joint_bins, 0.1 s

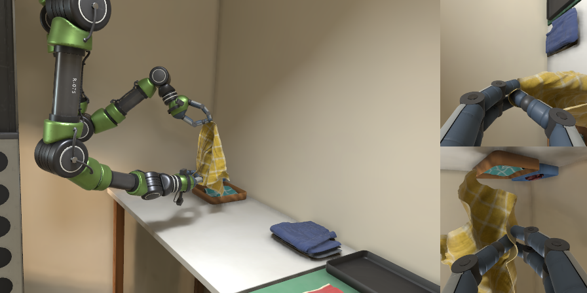R joints -26 -13 85 -128 -25 40, 525 14 966, 69 73 -5, -73 69 0, 0, tips 0 -7 146, 12 5 148, -12 1 147. L joints -16 4 127 16 -102 3, 575 27 1179, 82 -45 -34, -41 -6 -91, 0, tips 0 3 144, 12 -1 146, -12 -3 147. Torso joints 754. Base. Camera -52 -1300 1376, 45 87 -20, 89 -45 6

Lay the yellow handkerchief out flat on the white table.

128 129 127 129 128 127 0 128 128 128 128 128 128 128 128 128 129 129 127 129 128 127 1 128 128 128 128 128 128 128 128 128 128 114 111 132
